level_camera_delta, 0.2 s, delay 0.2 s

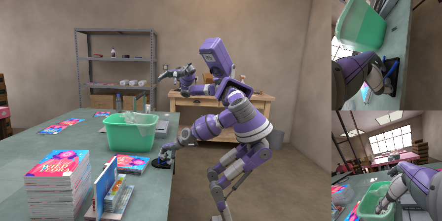R 11 118 1430, -38 61 -70, -93 -25 28, 96, tips 15 -12 123, 21 106 124, 4 106 125, -13 107 122. L 5 536 1039, -34 91 -24, 63 3 -78, 14, tips 17 -27 106, 17 -67 108, 6 -44 71, -10 -42 63. Camera 548, 0 22 97, 100 -2 0

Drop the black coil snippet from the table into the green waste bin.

R500500500 L499460530500517499499t500500500i500500500m500500503r501501503
